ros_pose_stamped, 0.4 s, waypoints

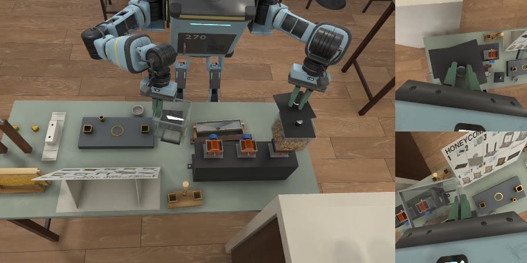R 587 -215 385, 35 -9 -93, -25 -97 0, 3. L 617 238 488, 31 -11 -94, -33 -94 0, 21. Base. Camera 1142 -170 1210, -50 10 -86, 5 100 8
right_pose: {position: {x: 0.5872, y: -0.2152, z: 0.3852}, orientation: {x: 0.975, y: -0.122, z: 0.183, w: 0.022}}
right_gripper: {position: 0.0028}
left_pose: {position: {x: 0.6172, y: 0.2380, z: 0.4883}, orientation: {x: 0.972, y: -0.164, z: 0.166, w: 0.029}}
left_gripper: {position: 0.0208}
base: {forward: 0.0000, left: 0.0000, turn_left: 0.000}

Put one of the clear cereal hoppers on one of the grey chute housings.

right_pose: {position: {x: 0.6232, y: -0.0764, z: 0.3942}, orientation: {x: 0.986, y: -0.019, z: 0.163, w: -0.001}}
right_gripper: {position: 0.0004}
left_pose: {position: {x: 0.6170, y: 0.2381, z: 0.4878}, orientation: {x: 0.972, y: -0.164, z: 0.166, w: 0.029}}
left_gripper: {position: 0.0000}
